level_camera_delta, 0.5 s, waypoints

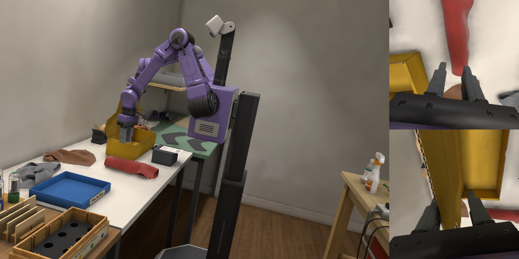R -302 267 1630, -31 95 4, 94 32 -14, 49. L -258 412 1393, 0 100 0, -49 0 -87, 31. Base. Camera 554, 4 22 98, 99 -17 0

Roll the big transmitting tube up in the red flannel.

R522500496500494499499 L500500500 B500500500
